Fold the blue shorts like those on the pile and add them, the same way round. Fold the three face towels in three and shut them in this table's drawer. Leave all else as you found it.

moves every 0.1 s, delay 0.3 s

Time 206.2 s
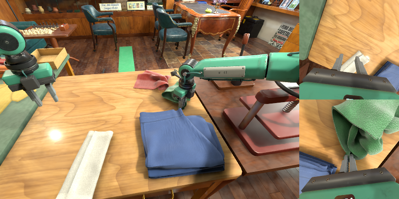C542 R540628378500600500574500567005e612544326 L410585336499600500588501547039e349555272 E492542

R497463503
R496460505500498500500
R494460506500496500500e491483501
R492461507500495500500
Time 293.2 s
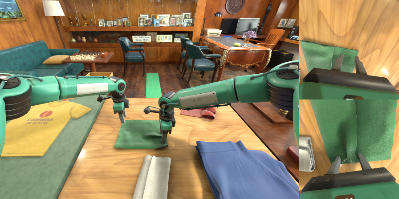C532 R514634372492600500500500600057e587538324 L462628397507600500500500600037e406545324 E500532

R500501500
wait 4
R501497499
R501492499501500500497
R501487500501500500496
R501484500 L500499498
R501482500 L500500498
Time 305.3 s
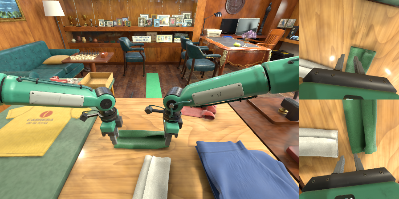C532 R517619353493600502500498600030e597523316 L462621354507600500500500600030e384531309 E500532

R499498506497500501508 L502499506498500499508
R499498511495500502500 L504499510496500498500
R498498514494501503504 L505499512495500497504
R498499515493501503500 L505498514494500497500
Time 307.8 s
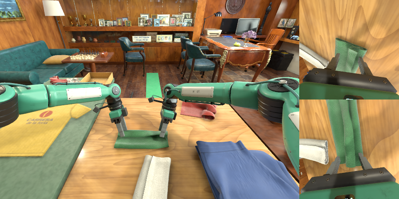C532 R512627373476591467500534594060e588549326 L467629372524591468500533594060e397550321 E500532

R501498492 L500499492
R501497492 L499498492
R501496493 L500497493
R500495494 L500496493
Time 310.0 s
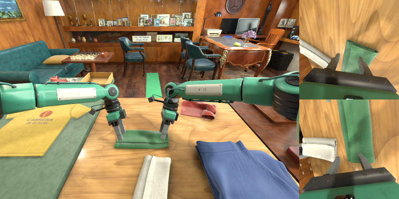C532 R513618365478593471500530595053e594540322 L467622363524593470499531595054e390544316 E500532

R513480510508492498497 L503481499507510501497e502490498
R509489508505490498500 L502490499505514500500e504496501
R506493506503489499500 L502494499503516500500
R505494504502488499500 L503495498503517500500
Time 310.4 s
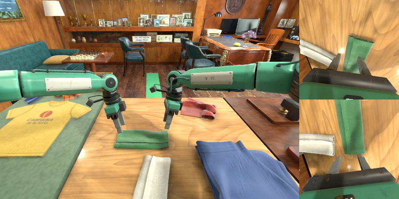C532 R519606370483598485494514599050e597530319 L468610363520596482507517598051e388535314 E500532

R507494505502487500500 L505495498503517500500
R507494505502487500500 L505495498503517500500
R508495506502488499497 L505496499503517500497
R508495507502488499500 L506495499503517500500
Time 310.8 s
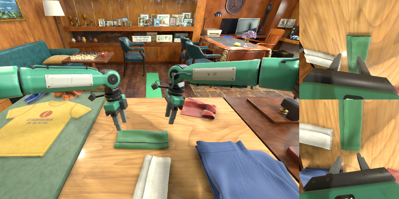C532 R521604373487598487479511597050e597530319 L469608363516597482528513595051e390535314 E500532

R508495508502487500500 L507495499503517500500
R509494508502487500500 L508495499503517500500
R510494509503488499500 L509496498503517500500e511498505
R510494510503488499500 L509496498503517500500
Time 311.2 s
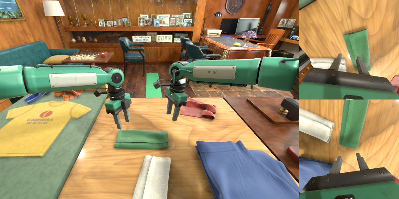C532 R525602376490599487459508591047e597531319 L472606363511598483554508584048e393535316 E500532

R510494510502487500497 L509495499503517500497
R510494511502487500500 L510495499503516500500
R511495512502488499500 L511496499503516500500
R512495512502488499500 L511496499503517500500
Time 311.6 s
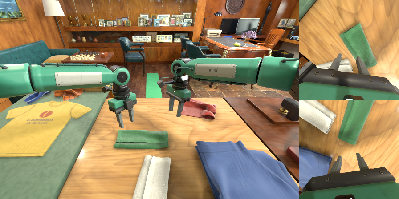C532 R529599381493599489443505582044e597532319 L475605363507599485574505568045e396535317 E500532

R512494512502488499500 L511496499503517500500
R512494513503488499500 L512495499503517500500e513497504
R512494513503487500497 L512495499503517500497e513498504
R512495513502487500500 L513495499503517500500e512499504
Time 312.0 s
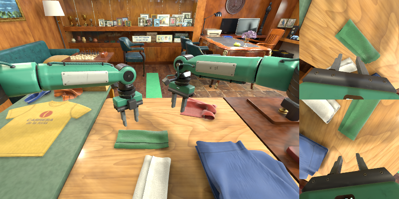C532 R533598386496599491430504571044e596533320 L480603363505599487587502550045e400535319 E500532

R513495514502488499500 L513496499503517500500e512502505
R513494514502488499500 L513496499503517500500e512502505
R513494514503488500500 L513497499503517500500e511502504
R513494514503488500500 L514496499503517500500
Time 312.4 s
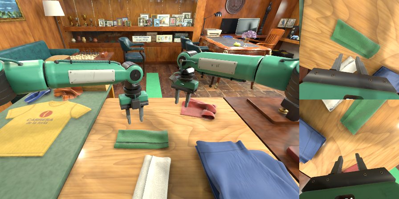C532 R538596392498600493418502557041e595534321 L485602363502600491596501526042e405533321 E500532

R514494515502487499497 L514496499503517500497
R514494515502487499500 L513496500504516500500
R512495514502488499500 L513497500503516500500
R510495511502491499500 L511497499502513500500
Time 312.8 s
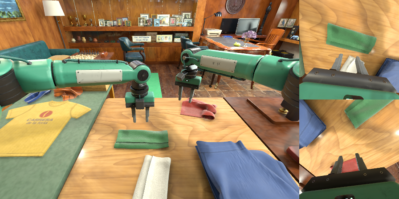C532 R544593399499600497409500541040e594535321 L491600363500600495600500501040e410533322 E500532

R507496508502493500500 L508497499502509500500
R504498504501496500500 L504498498501505500500
hold
hold
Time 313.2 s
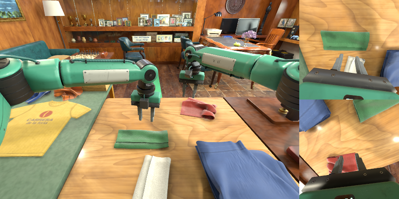C532 R549592405500600499403501526038e593536322 L496599363499600499598500480039e413534323 E500532

hold
hold
hold
R499498499
hold
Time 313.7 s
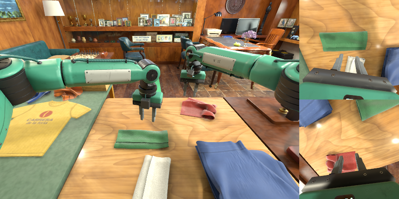C532 R550591406500600500403500524038e592537322 L497599363499600499597500477039e413534323 E500532

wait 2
B503499500
B511496500
B522491500
B533486500
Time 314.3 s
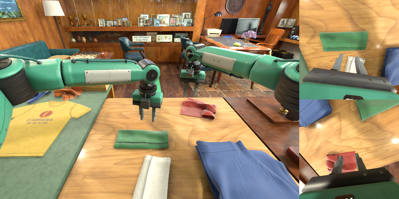C532 R550591406500600500403500524038e592536323 L497599363499600499597500477039e414534323 E500532

B540483499
B545481499
B546481499
B543482499
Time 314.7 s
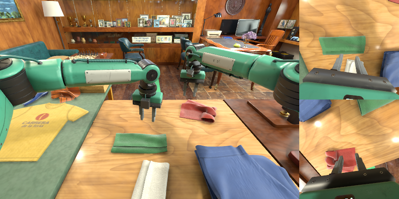C532 R550592407500600500403501524038e592537323 L497599364500600499597500477039e414534323 E500532

B536485499
B527488500
B517493500
hold
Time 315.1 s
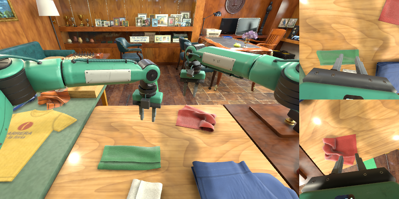C533 R550592406500600499403500524038e592536321 L497599363499600499597500477039e413534322 E500532

hold
hold
hold
hold
